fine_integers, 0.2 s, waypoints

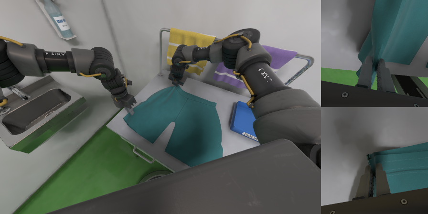R 693 -295 874, 38 -19 -90, -70 -70 -15, 7. L 491 51 922, -12 -12 -99, -70 -70 17, 10. Base. Head -15 52. Camera 123 -20 1398, 59 -16 -79, -26 -97 0
69322,-29486,87363,27960,-12065,6810,673,49086,5055,92161,27576,-11378,-963,1023,0,0,0,-2614,9079

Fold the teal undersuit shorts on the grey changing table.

68257,-30540,88931,28077,-12327,7397,746,47255,3244,94904,27147,-11213,-1233,532,4,0,-2,-2612,9079
